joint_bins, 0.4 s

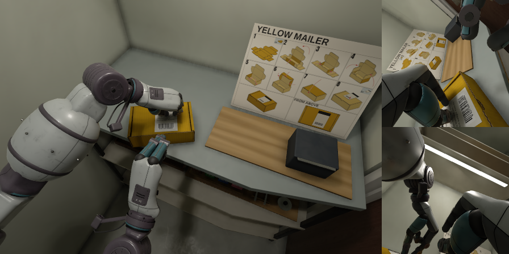R joints 9 19 -42 115 -91 -55 94, 592 -55 1010, 95 -12 -30, 29 -13 95, 6, tips 21 39 153, 24 76 155, 9 55 93. L joints 45 13 -33 91 43 -67 -46, 757 -39 948, 39 1 -92, -25 96 -9, 1, tips 19 -43 153, 24 -74 155, 9 -54 93. Torso joints 558. Base. Camera 337 -177 1463, 58 9 -81, 14 -99 -1

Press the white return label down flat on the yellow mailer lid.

128 128 128 129 128 128 128 13 128 128 128 128 128 128 128 128 128 123 130 127 145 124 121 138 3 128 127 128 128 128 128 128 128 128 128 128 128 128
